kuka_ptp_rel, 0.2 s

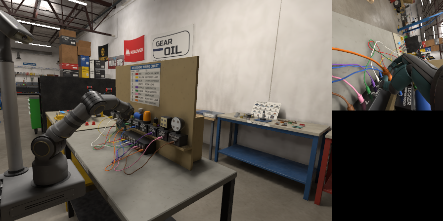R joints 38 42 68 93 2 44 -98, 511 207 1053, 37 15 -92, -25 97 6, 5, tips 14 26 90, 15 49 91, 5 38 53. Torso joints 582. Base. Camera -34 -882 1383, 64 75 -15, 76 -65 4

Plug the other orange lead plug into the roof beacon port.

PTP_REL {A1 -2.86, A2 1.01, A3 -3.63, A4 -3.06, A5 -0.14, A6 -2.88, A7 4.13}
GRIP(0.0)
SET_thumb({thumb_x 0.5, thumb_y 1.9, thumb_z -0.2})
SET_index({index_x 0.4, index_y -1.8, index_z -0.6})
